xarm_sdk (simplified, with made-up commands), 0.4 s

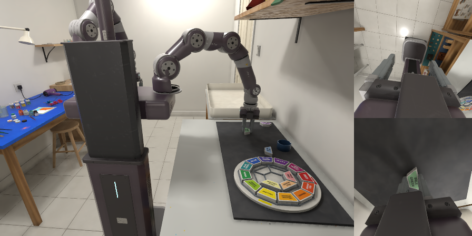R 210 -596 850, 0 1 -100, 13 99 1, 28. L 344 70 1022, 0 0 -100, 0 -100 0, 94. Base. Camera -816 -339 1342, 92 11 -38, 11 -99 -4
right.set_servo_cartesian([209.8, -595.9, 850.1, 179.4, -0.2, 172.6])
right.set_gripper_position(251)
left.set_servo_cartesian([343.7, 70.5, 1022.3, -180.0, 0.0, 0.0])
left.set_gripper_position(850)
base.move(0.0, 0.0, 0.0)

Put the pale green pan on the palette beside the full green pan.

right.set_servo_cartesian([195.9, -595.0, 889.2, 179.5, -0.1, 172.9])
right.set_gripper_position(161)
left.set_servo_cartesian([343.5, 70.6, 1022.4, -180.0, 0.0, 0.0])
base.move(-0.1, 0.0, 0.0)
